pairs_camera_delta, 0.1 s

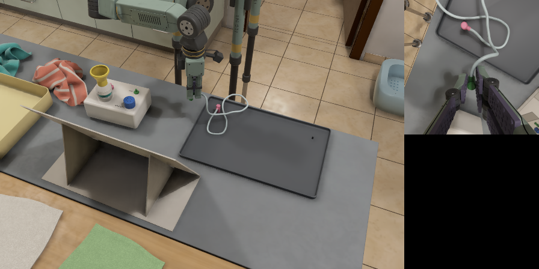R -27 -135 1195, -2 66 75, 14 75 -65, 13. Camera 938, 2 -65 -76

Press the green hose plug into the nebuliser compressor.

position x=-27 y=-9 z=+1 rotation rx=+0.1 ry=-6.6 rz=-6.9 grip=-12
